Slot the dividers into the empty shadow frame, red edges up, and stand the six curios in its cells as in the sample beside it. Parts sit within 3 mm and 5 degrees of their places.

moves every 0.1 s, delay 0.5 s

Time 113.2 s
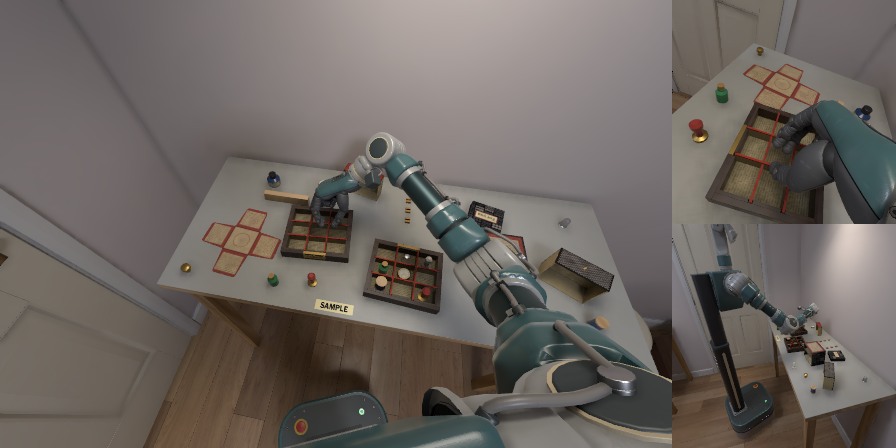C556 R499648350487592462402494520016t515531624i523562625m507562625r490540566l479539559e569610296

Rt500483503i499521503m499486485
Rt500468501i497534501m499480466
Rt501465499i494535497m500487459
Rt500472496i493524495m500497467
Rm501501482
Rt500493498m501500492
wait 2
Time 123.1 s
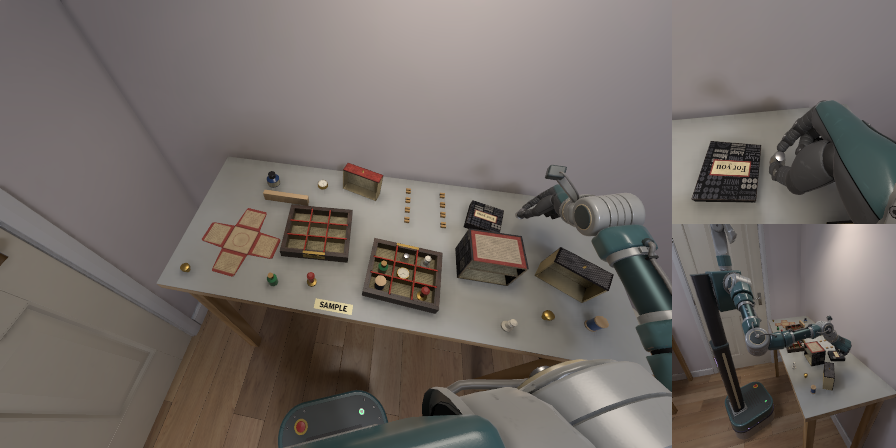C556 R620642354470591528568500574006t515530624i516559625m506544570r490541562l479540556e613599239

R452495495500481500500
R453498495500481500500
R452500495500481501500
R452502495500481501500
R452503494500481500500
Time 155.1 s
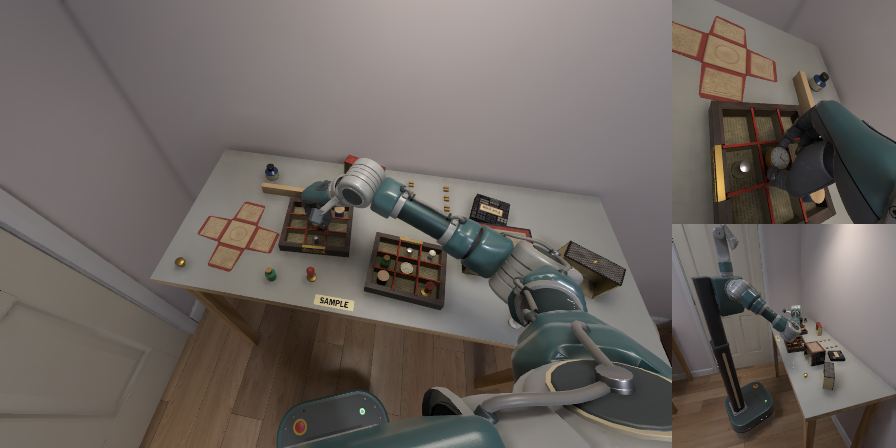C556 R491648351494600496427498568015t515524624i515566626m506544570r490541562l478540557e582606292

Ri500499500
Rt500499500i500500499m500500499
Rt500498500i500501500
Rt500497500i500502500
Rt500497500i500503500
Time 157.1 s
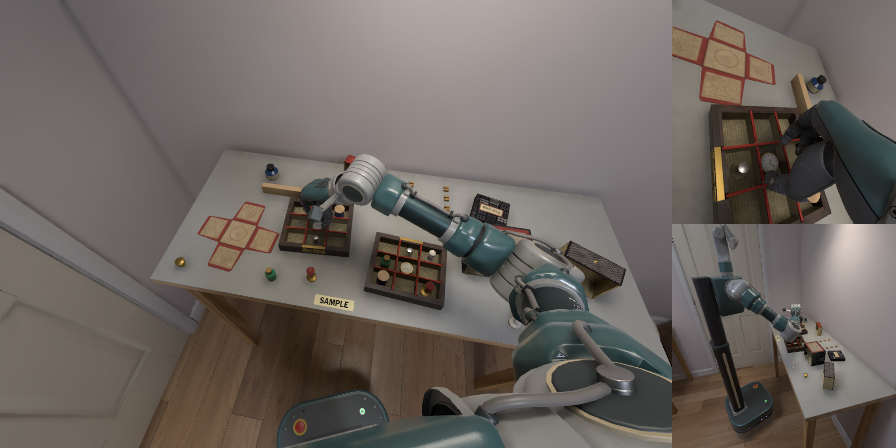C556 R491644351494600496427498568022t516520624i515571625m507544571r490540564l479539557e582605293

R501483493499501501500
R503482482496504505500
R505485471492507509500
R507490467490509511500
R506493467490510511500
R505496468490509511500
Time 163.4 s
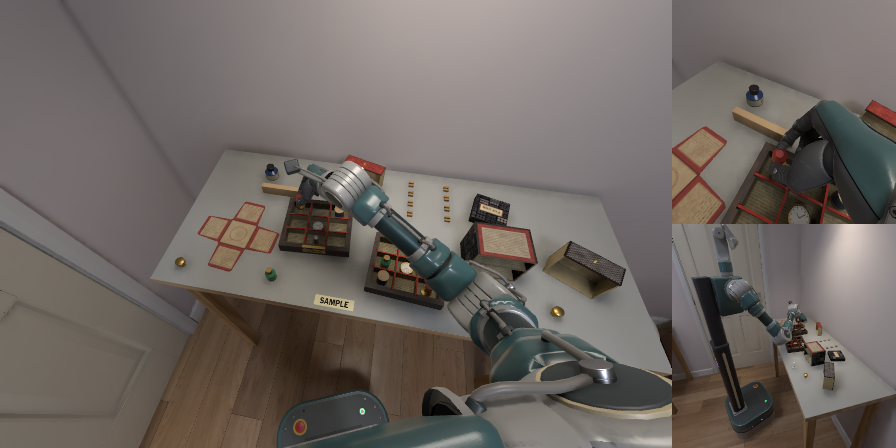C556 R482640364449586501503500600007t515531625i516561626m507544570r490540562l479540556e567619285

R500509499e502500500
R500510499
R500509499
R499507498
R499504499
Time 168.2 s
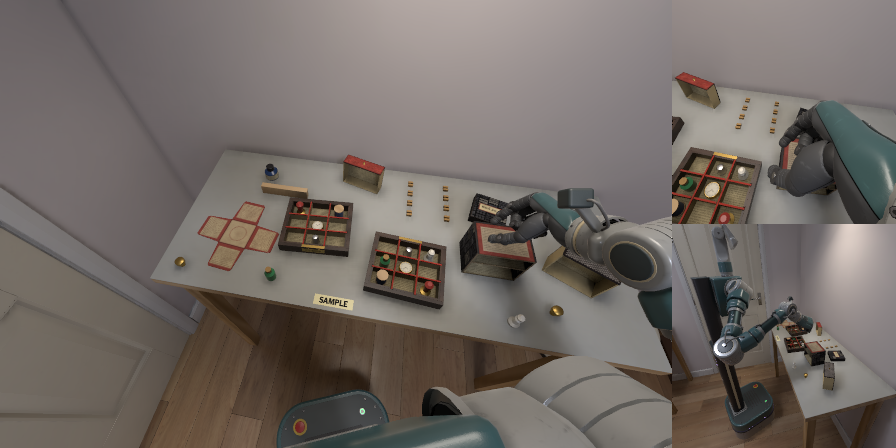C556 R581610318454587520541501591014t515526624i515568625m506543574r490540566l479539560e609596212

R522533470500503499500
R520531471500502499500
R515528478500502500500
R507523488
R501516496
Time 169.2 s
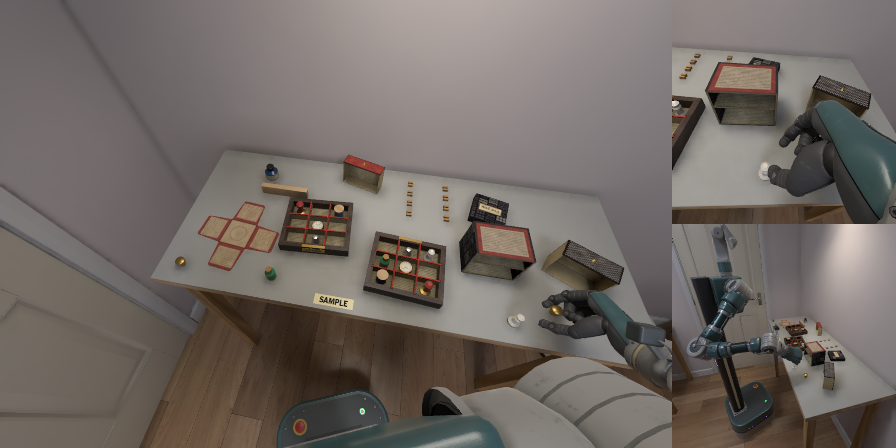C556 R606637288456586526551500586014t515526624i515568625m506543574r490540566l479539560e576605183

R498500502
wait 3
R496507501t500499500
R494514502499500499500
R492517503
R492517504
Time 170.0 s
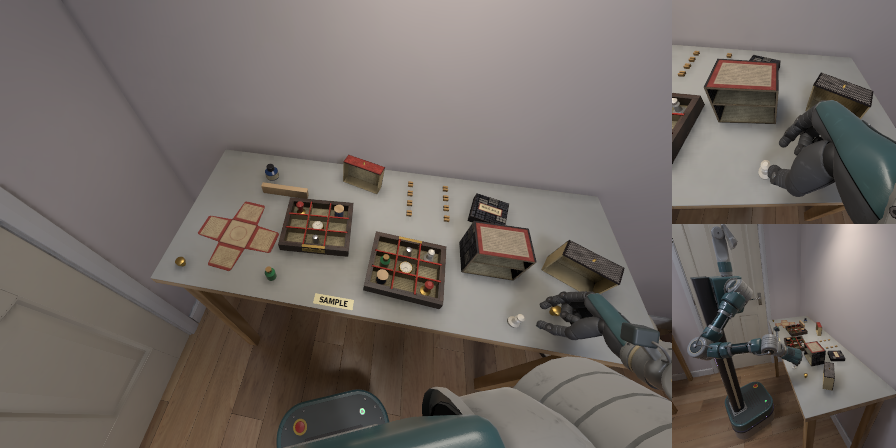C556 R606638288457586526551500586014t515526624i515568625m506543574r490540566l479539560e575606183

R493516505
R494513504
R495509503
R496506502
R498503502
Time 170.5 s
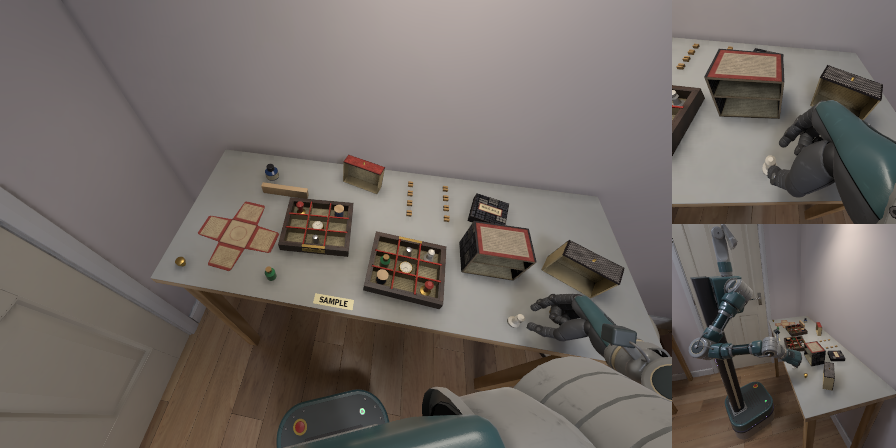C556 R603644289457587525551500586015t515526624i515568625m506543574r490540566l479539560e573607184

R499501501
hold
hold
Rt500505500i500495500
hold
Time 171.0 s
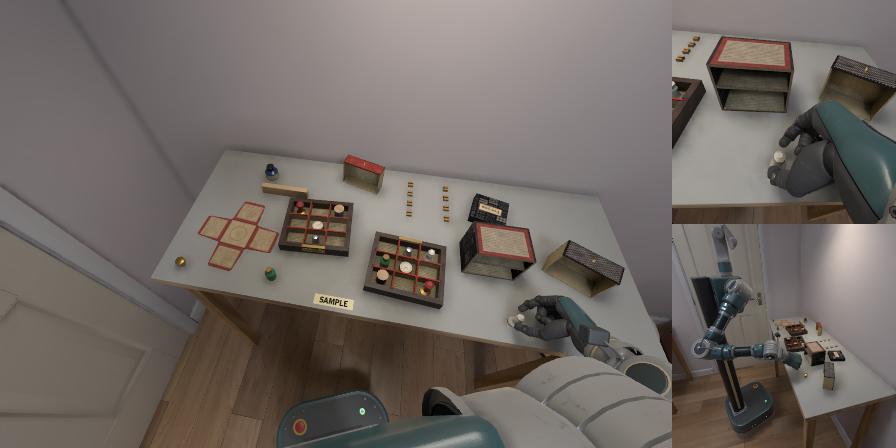C556 R601650290457587525551500586015t515526624i515568625m506543574r490540566l479539560e571610185

Ri500495500
Rt500504500i500495500
Rt500504500i500495500
Rt500504500i501495500
Rt500504500i501494500
Rt500503499i501496499l500500499
R499494501m500500498r500501498l500500498
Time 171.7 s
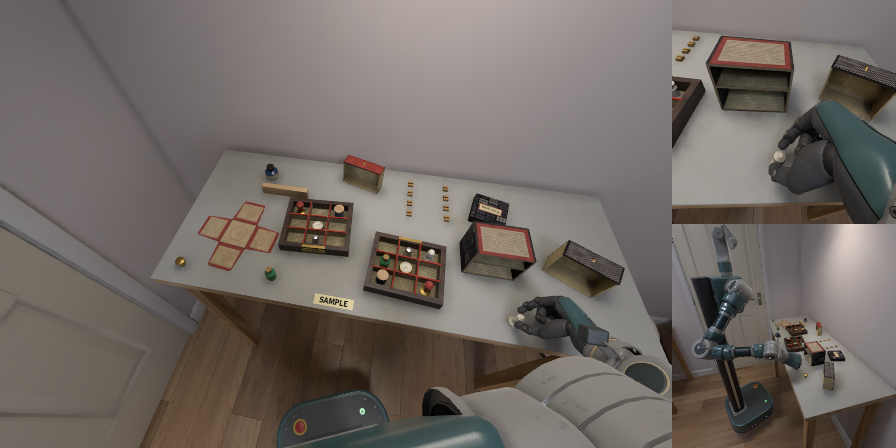C556 R601650290457587525551500586008t515530624i515564625m506543574r490540566l479539560e571610185

R499484500i500497498m501500497r500500497
R491476504500499500500l500500498
R477474510500496500500m500500497r500501498l500501498
R464477515500493500500
R455481519500491500500
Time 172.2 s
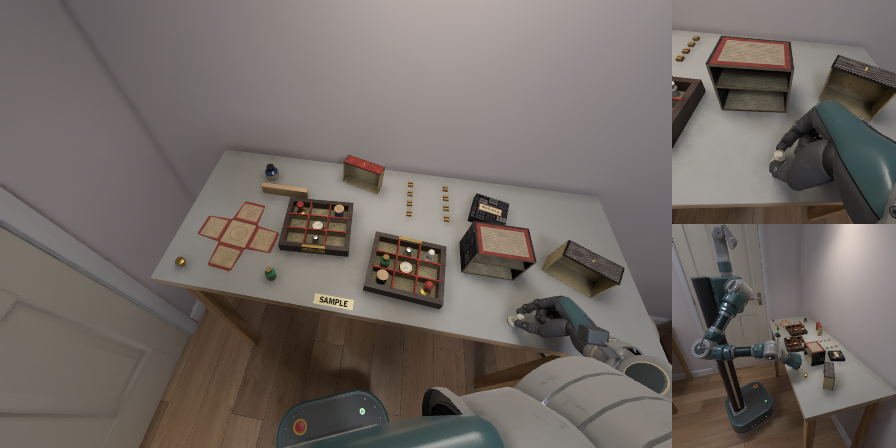C556 R601650290457587525551500586003t515533625i516559626m506543574r490540566l479539560e571610185

R451485522500489500500e508511517
R450487522500488500500
R450488522500487500500
R450490522500487500500
R450492523500486500500
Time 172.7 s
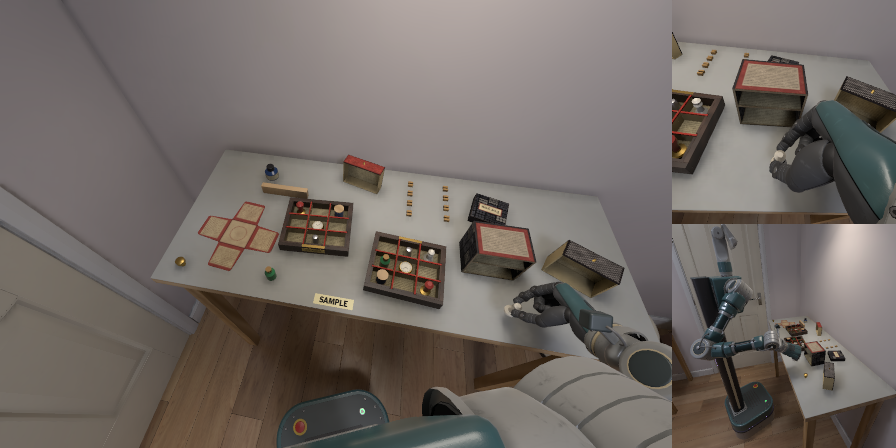C556 R593639294456587523546500589004t515532624i516559625m506543570r490541562l479540556e574609185

R450494523500485500500
R450496522500485500500
R450497522500485500500
R449498522500484500500
R449499522500484500500e501514554
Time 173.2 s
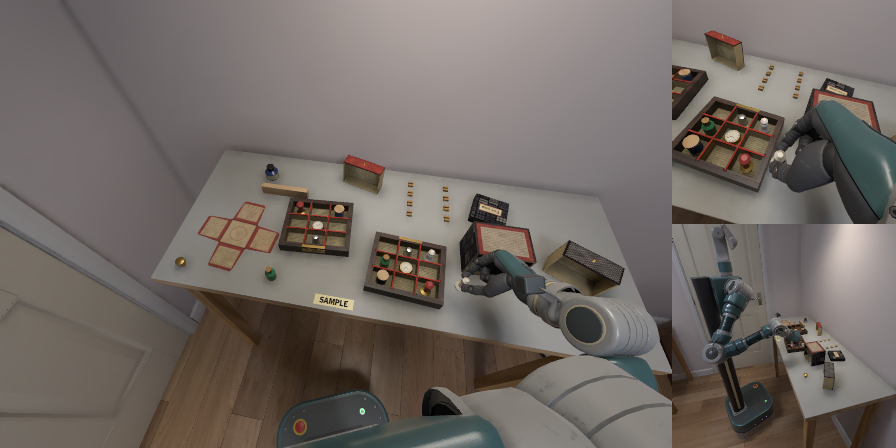C556 R567632305452587512526500597004t515532624i516559625m506543570r490541562l479540556e580615197

R450499522500485500500
R449499523500485500500
R449499523500485500500
R449500522500485501500
R449501522501486501500t501504499i500498500m500500499r500500499
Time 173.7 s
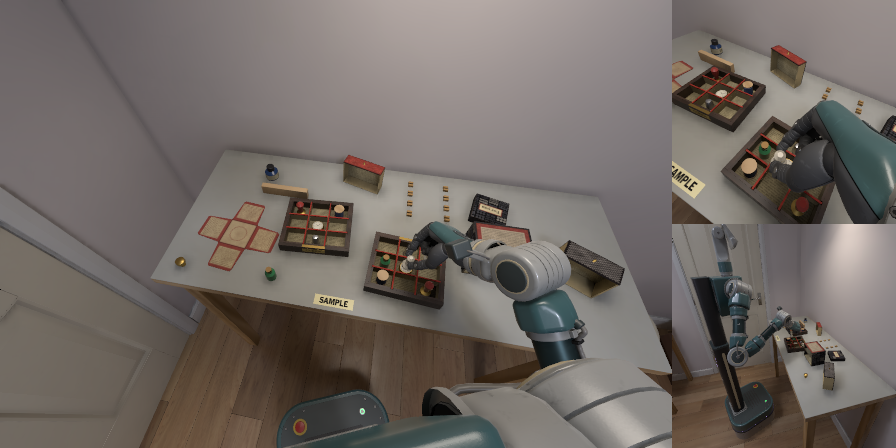C556 R540630317451587498498501600004t515532624i516559625m506543570r490541562l479540556e587622221

R449502521501487501500e469504544
R449503521500488500500e465503541
R449504521500488500500
R451507521501490501500
R455511519501492501500
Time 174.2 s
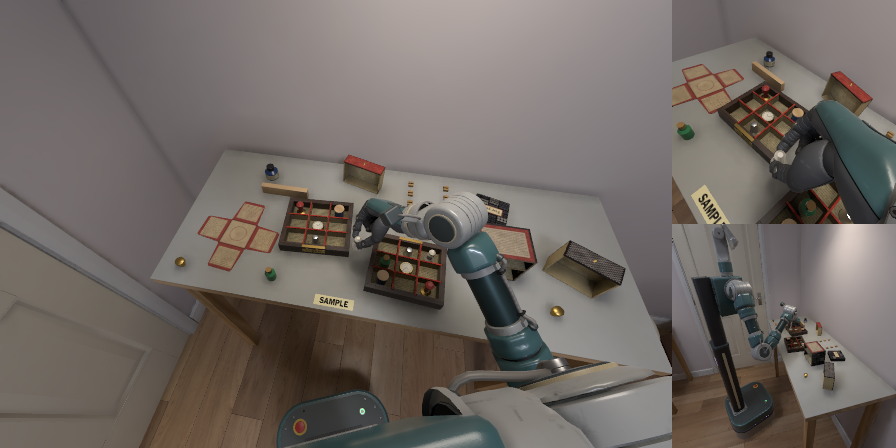C556 R514630328454587484470501595004t515532624i516559625m506543570r490541562l479540556e582627250

R467516513500494500500
R484520506
R497518500
R500509498
R500502499
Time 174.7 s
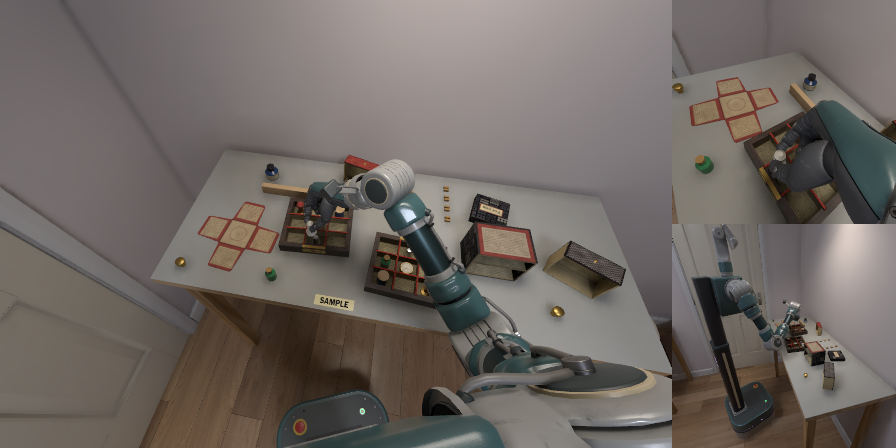C556 R487632340458587474449501586004t515533624i516559626m506544569r490541562l479540556e565627272

hold
hold
hold
hold
R499499497
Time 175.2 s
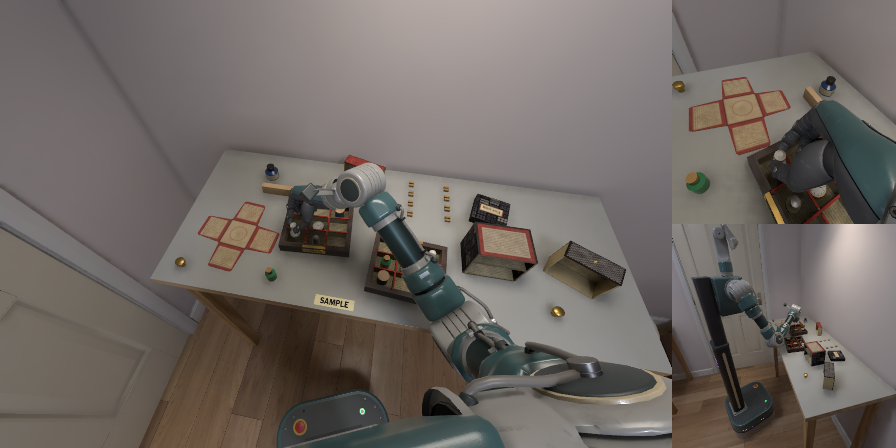C556 R479640343460587471444501583004t515533624i516559626m506544569r490541562l479540556e559627275

hold
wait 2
R500503499501500501500
R500506498502500501500
R499507498
R499507498
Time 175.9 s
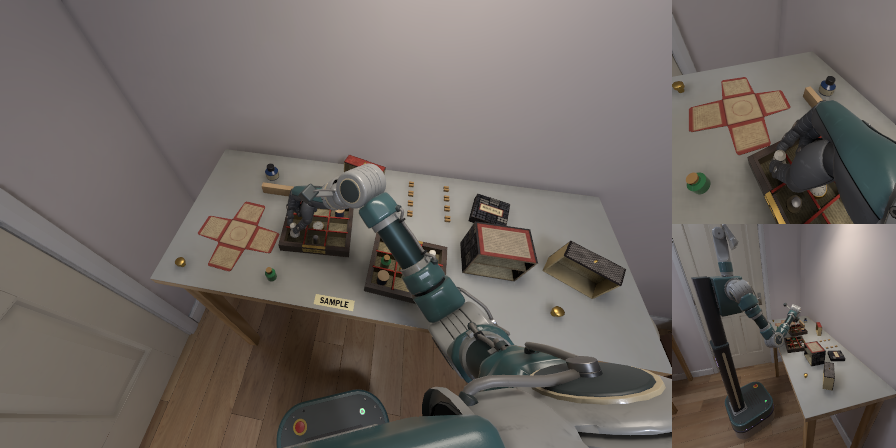C556 R479640343460587472444501583004t515533624i516559626m506544569r490541562l479540556e559627275

R499509499
R500510499
R499509499
R499508499
R499506499
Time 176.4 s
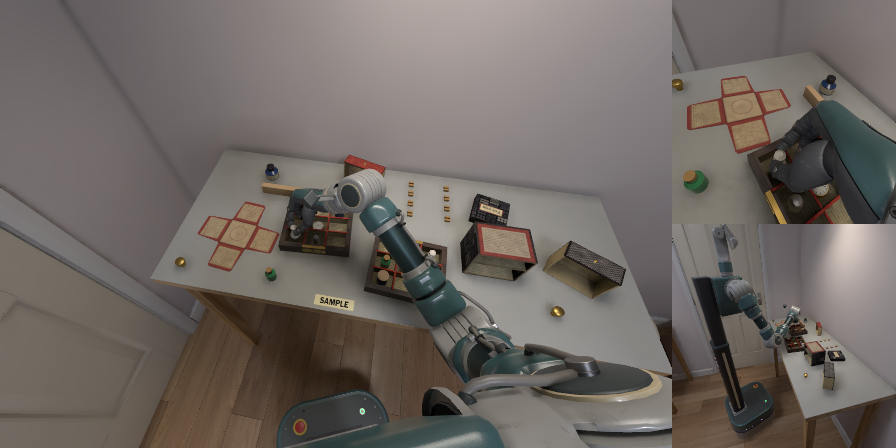C556 R479643343459587473444499583004t515533624i516559626m506544569r490541562l479540556e559628273

R499504499
R499502499
hold
hold
Rt500501500i500498500
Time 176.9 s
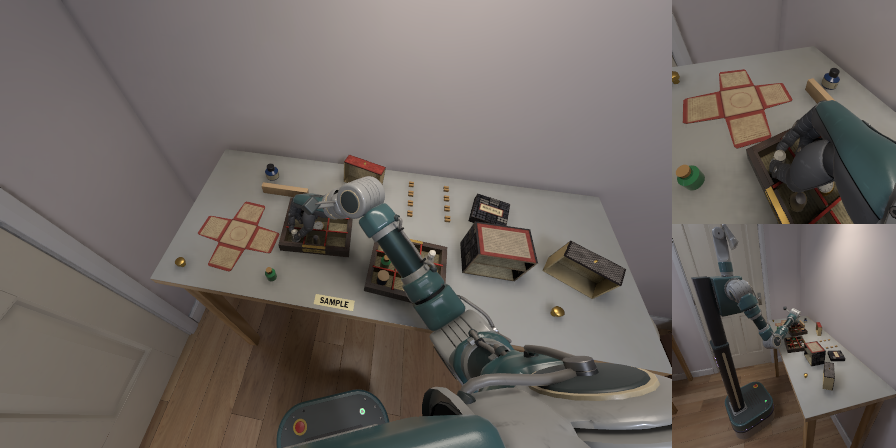C556 R479648343459587473444499583004t515533624i516559626m506544569r490541562l479540556e559629272

Rt499500500i500501500
Rt500499500
Rt500498500i500502500
Rt500497500i499503500
Rt500497500i499504500
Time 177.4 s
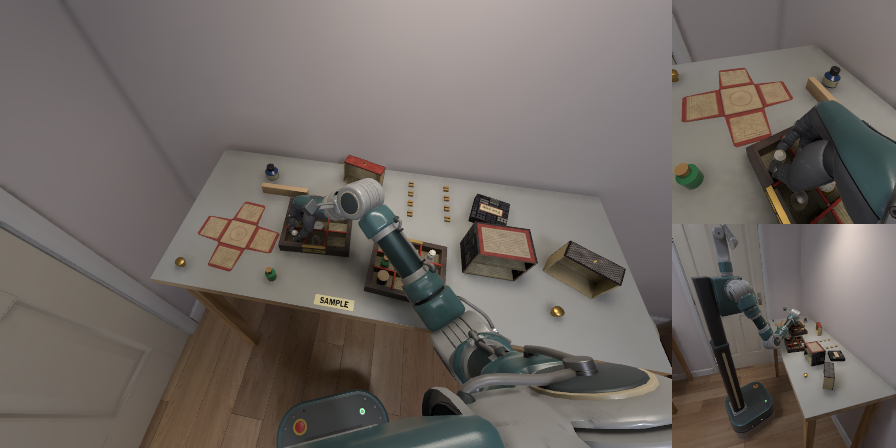C556 R479648343459587473444499583003t516533624i516559626m506544569r490541562l479540556e559629271

Ri499505500m500500502r500500502l500500501
Rt500499500
Rm500500502
Rm500500501l500499501
R500494499
R500485499
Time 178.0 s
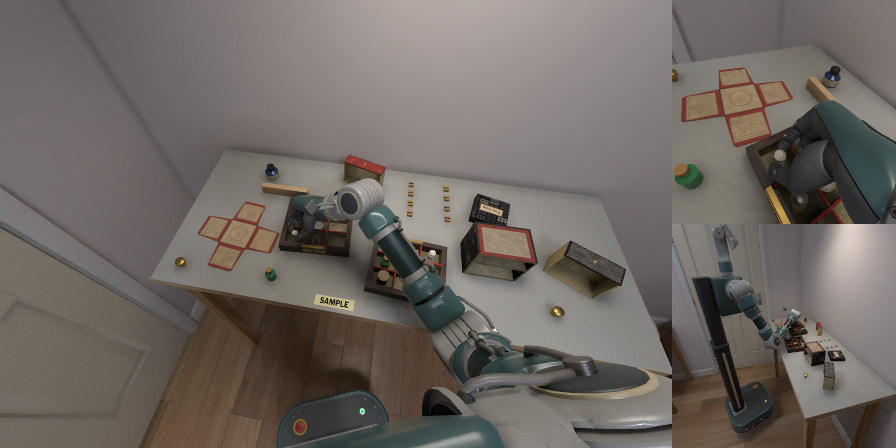C556 R479649343459587473444499583008t515530624i515563626m506544569r490541562l479540556e559629271

R499476495500501500500i500500499m500500501r500499501
R497471487500503500500m500500502l501500501
R494473475499507501500i500499500r500500502
R492481462499512501500r500500502e494512470
R490491455499515502500m500500501l500500501
R491498456498515502500
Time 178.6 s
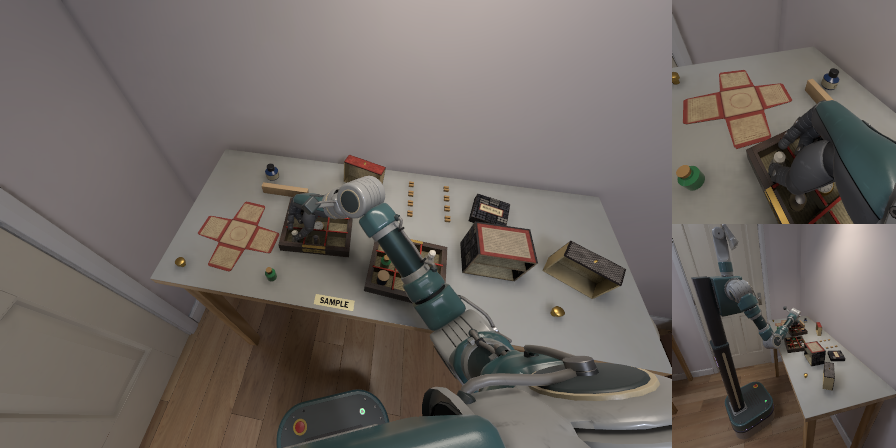C556 R479646343459587473444499583010t515529624i515566626m506544572r490541563l478539558e559628272

R492504465498512502500e504506470
R492508477499507501500e509502483
R494509488e506501491
hold
R498501498
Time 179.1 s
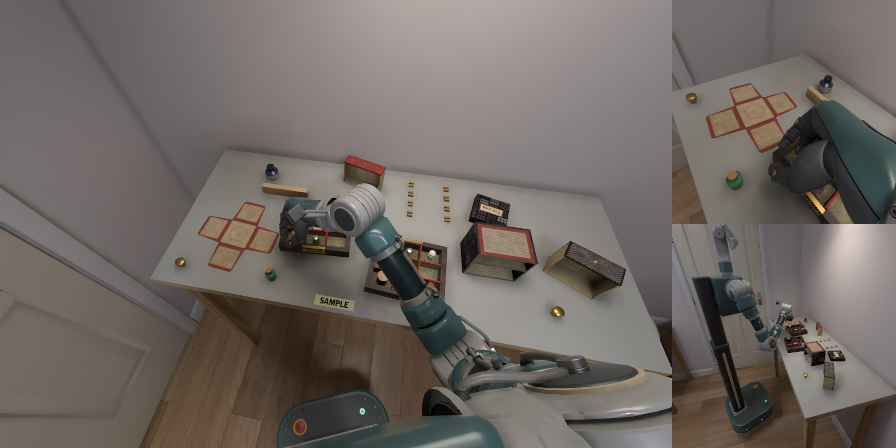C556 R476635329453586479459499591010t515529624i515565626m506543573r491540566l479539559e557633261

hold
hold
R495506500t500497500i500503499
R491513500
R488517499
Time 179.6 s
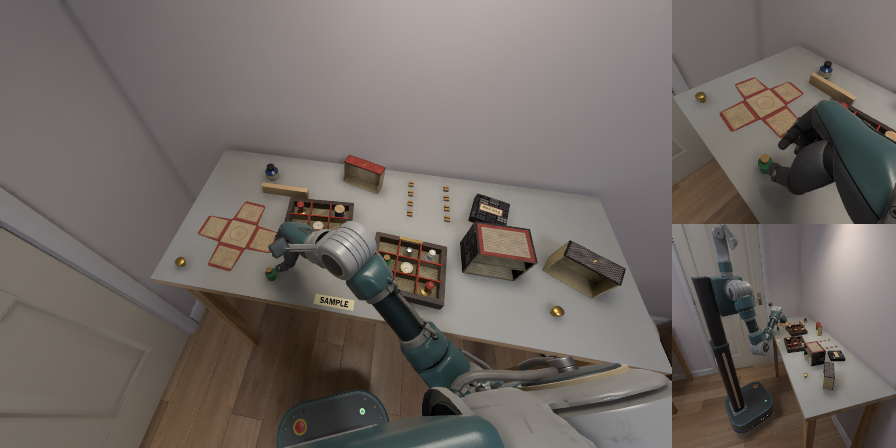C556 R473638318449585484470500595010t515529624i515565626m506543574r491540566l479539559e559634252

R488517499i500501500e501500500
R491515498e506498503
R494512498e507498503
R495509498e503499501
R496506498e501500500
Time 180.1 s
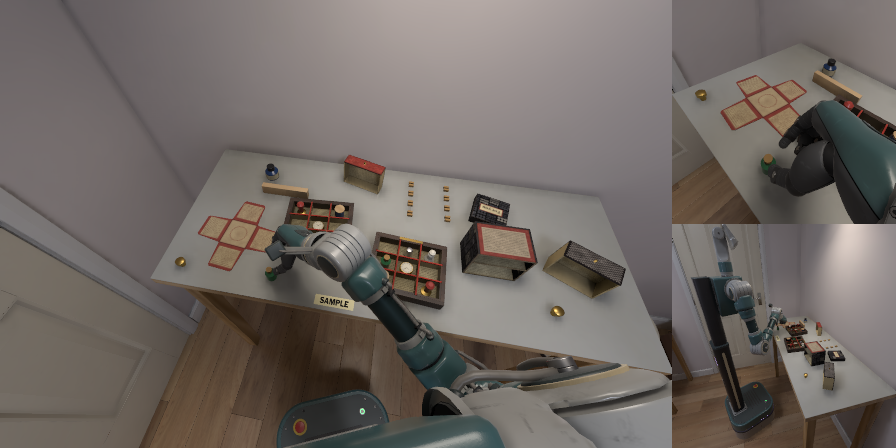C556 R470641319450585484469500595013t515527624i515567625m506544574r491540566l479539559e558635251

hold
R499501499
hold
hold
Rt500502500i500499500
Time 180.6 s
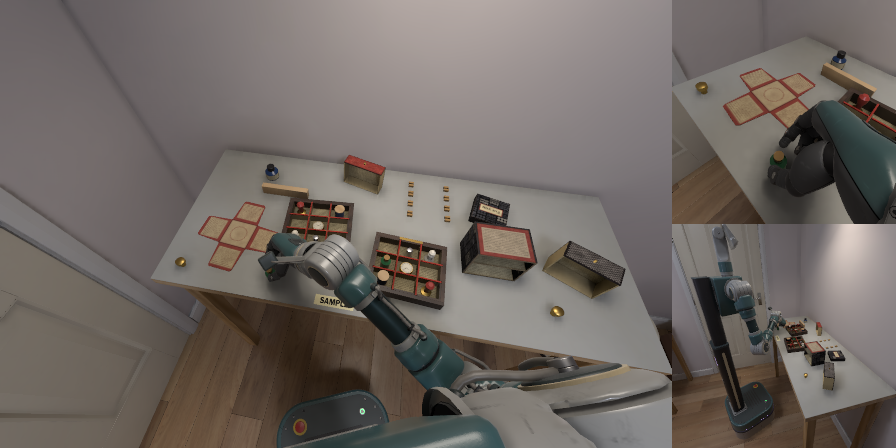C556 R467648318450585484470500595014t515526624i515567625m506544574r491540566l479539559e559634252

Rt500505500i500497500
hold
Rt500504500i500497500
Rt500504500i500496500
hold
Rt500504500i500496500
Rt499504500i500496500
Rt500504500
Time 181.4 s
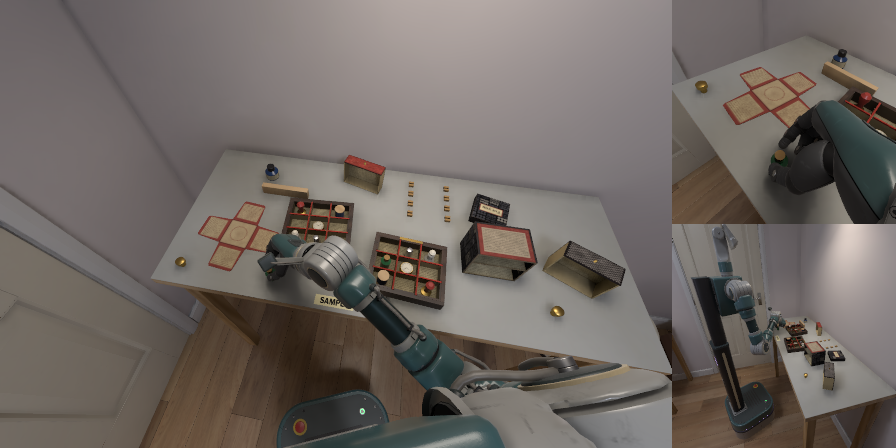C556 R466649318450585484470500595009t515530624i515565625m506544574r491540566l479539559e559634252

Rt500501500i500499500
R499498499t500502499i500497499m500500498r500500498l500500499
R499489499t501504499i501495499m500500497r500500497l500500498
R501479500501501500500
R511473508500504500500t500505499m500500497r499500498l501501498
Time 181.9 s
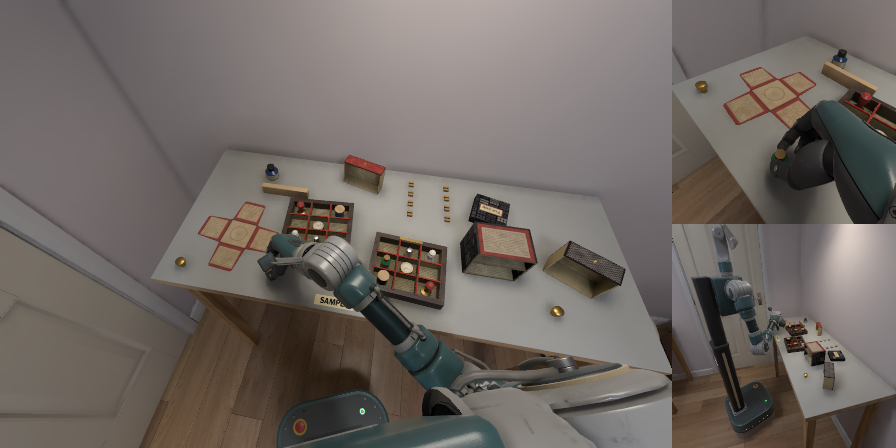C556 R466648318450585484470500595002t515535624i515561625m506544574r491540566l479539559e559634252

R522472516500508500500r499501498
R532475524500512500500l500501498
R537481528500515500500
R539487530500517500500
R540491531500519499500
